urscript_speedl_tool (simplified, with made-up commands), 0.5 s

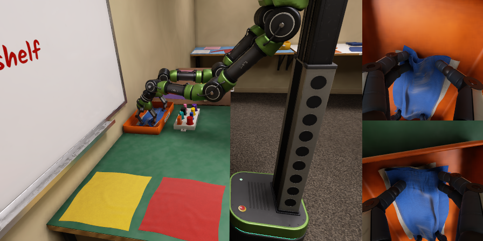R -186 592 1345, 4 100 0, 97 -4 -25, 57, tips 0 -39 145, 12 35 146, -12 35 146. L -234 593 1151, 1 100 0, -99 1 14, 45, tips 0 32 144, 12 -32 146, -12 -28 146. Base. Camera 614, -3 46 89, 100 6 0

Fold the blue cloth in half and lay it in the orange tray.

right: speedl(in_tool([0.000, -0.001, -0.006, 0.00, 0.00, 0.00]), a=5)
right: rq_move(152)
right: set_thumb([0.000, 0.000, 0.000])
right: set_index([0.000, -0.002, -0.001])
right: set_middle([0.000, -0.002, -0.001])
left: speedl(in_tool([0.000, 0.000, -0.005, 0.00, 0.00, 0.00]), a=5)
left: rq_move(168)
left: set_thumb([0.000, 0.003, 0.003])
left: set_index([0.000, 0.000, 0.000])
left: set_middle([0.000, 0.001, 0.003])
set_base([0.000, 0.000, 0.000])
